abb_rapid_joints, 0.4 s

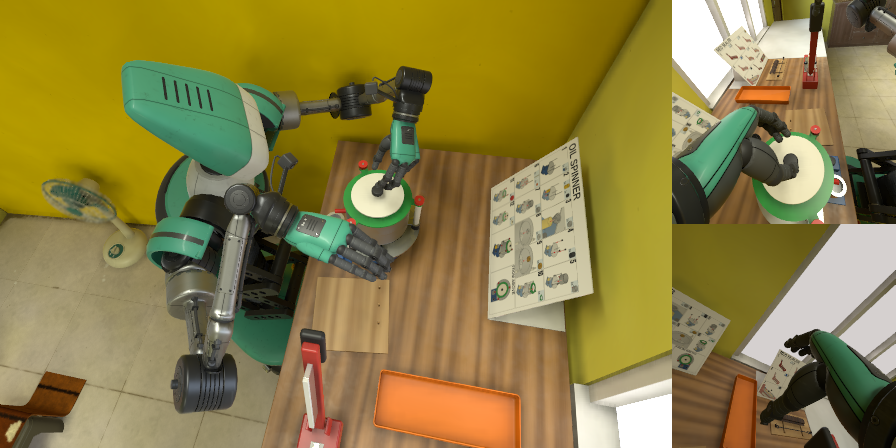R joints 121 59 -51 127 -116 107 -120, 453 -219 457, 49 -9 -87, 85 -15 50, 96, tips 15 -12 123, 21 106 124, 4 106 125, -13 107 122, -28 104 102. L joints 82 32 -31 98 105 -101 13, 441 71 312, -44 -21 -87, -45 89 1, 39, tips 15 -20 125, 24 -74 126, 6 -74 126, -10 -41 66, -21 -39 59. Torso joints 175. Base. Camera 536 -523 1129, -18 47 -86, 97 22 -8
T_ROB_R: MoveAbsJ [120.7,59.4,-51.2,126.8,-116.2,107.0,-119.7], vmax, fine, tool0;
T_ROB_R: g_MoveTo 96.0;
T_ROB_R: Set_thumb [15.0,-12.0,123.1];
T_ROB_R: Set_index [21.1,105.7,124.2];
T_ROB_R: Set_middle [4.0,106.3,125.3];
T_ROB_R: Set_ring [-12.5,106.7,121.6];
T_ROB_R: Set_little [-28.2,104.4,102.2];
T_ROB_L: MoveAbsJ [82.1,32.2,-31.4,97.8,105.4,-101.4,12.6], vmax, fine, tool0;
T_ROB_L: g_MoveTo 39.3;
T_ROB_L: Set_thumb [14.7,-19.6,124.7];
T_ROB_L: Set_index [23.7,-73.8,125.5];
T_ROB_L: Set_middle [5.8,-74.0,125.6];
T_ROB_L: Set_ring [-9.8,-40.5,66.2];
T_ROB_L: Set_little [-21.3,-39.3,58.9];
Set_torso [174.8];
Set_base [0.0,0.0,0.0];

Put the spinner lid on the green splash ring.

T_ROB_R: MoveAbsJ [120.8,59.3,-51.2,126.8,-116.1,107.0,-119.8], vmax, fine, tool0;
T_ROB_L: MoveAbsJ [88.5,31.8,-33.3,94.0,108.3,-102.3,14.1], vmax, fine, tool0;
T_ROB_L: g_MoveTo 38.6;
T_ROB_L: Set_thumb [14.8,-19.7,124.7];
T_ROB_L: Set_index [23.7,-73.9,125.6];
T_ROB_L: Set_little [-21.1,-39.4,58.9];
Set_base [0.0,-0.3,0.0];
